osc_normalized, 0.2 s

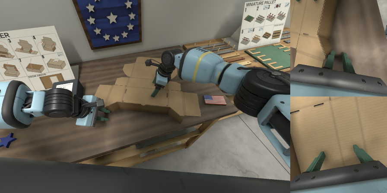R 622 -13 17, 2 31 -95, 100 -5 0, 89. L 427 199 36, 31 -35 -88, -94 3 -34, 25. Base. Head 4 53. Camera 182 5 512, 61 4 -79, 7 -100 0

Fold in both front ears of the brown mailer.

[0.000, 0.000, 0.000, 0.000, 0.000, 0.000, -0.64, 0.158, 0.023, -0.015, 0.001, 0.006, -0.004, 0.31, 0.000, 0.000, 0.000, 0.000, 0.000]
